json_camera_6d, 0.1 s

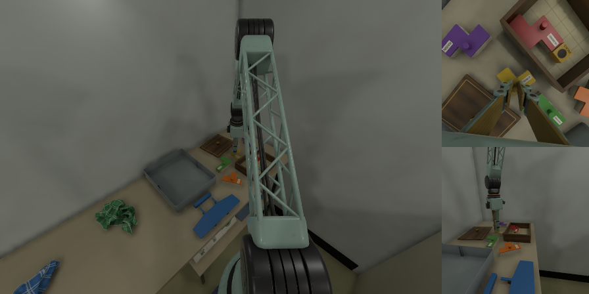R 102 29 1248, 0 76 65, -8 65 -76, 14. Base. Camera 1662, 0 -76 -65
{"arm": {"position": [0.102, 0.029, 1.248], "rotation": [0.997, 0.056, -0.061, -0.083, 0.645, -0.759], "gripper": 0.014}, "base": [0.000, 0.000, 0.000]}

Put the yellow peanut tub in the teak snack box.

{"arm": {"position": [0.102, 0.025, 1.245], "rotation": [0.997, 0.056, -0.061, -0.083, 0.645, -0.760], "gripper": 0.001}, "base": [0.000, 0.000, 0.000]}
